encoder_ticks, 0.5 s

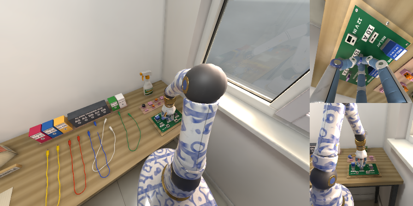R joints 20 16 9 125 -7 39 -23, 415 -82 913, 1 -4 -100, 96 29 0, 0, tips 0 -12 145, 5 3 145, -4 3 145. Torso joints 514. Camera 16 130 1539, 66 -19 -73, -27 -96 0
2273,2227,2152,3468,1966,2489,1792,0,0,-12,145,5,3,145,-4,3,145,514

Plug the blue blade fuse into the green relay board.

2271,2244,2149,3471,1962,2471,1797,25,0,11,132,-22,-13,121,23,-14,121,513
